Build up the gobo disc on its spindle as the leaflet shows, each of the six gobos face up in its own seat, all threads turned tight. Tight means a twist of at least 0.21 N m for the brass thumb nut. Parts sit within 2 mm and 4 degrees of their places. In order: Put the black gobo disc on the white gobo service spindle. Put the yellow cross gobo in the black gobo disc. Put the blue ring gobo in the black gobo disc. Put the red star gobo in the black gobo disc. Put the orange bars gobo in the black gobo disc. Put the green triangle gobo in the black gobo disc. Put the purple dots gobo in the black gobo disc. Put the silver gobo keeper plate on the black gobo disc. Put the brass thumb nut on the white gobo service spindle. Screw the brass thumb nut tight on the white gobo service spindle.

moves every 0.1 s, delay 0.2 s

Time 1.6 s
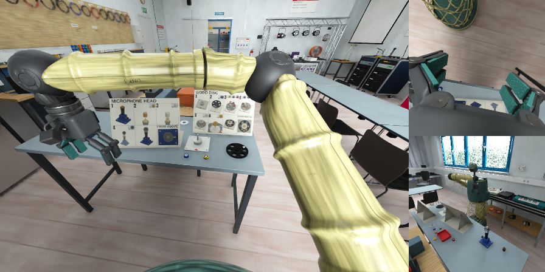C535 R413571323501600500402501518112e532518336 E511536

hold
R500498500
R500495500e500495500
R500491500e500490500
R500486499e500486500
R500482499e500483500
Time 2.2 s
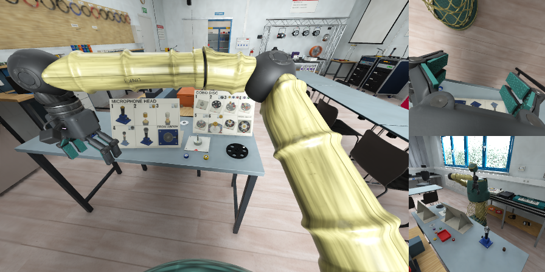C535 R413571323501600500402501518112e532519336 E511536

R500478500e500479500
R500474500e500476499
R500475500e500477499
R500477500e500479500
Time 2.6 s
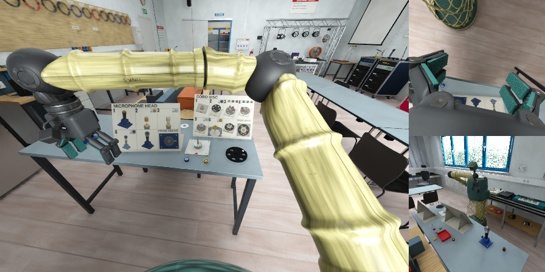C535 R413570323501600500402501518112e532518335 E511536

R500479500e500479500
R500480500e500479500
R500480500e500480500
R500480500e500480500
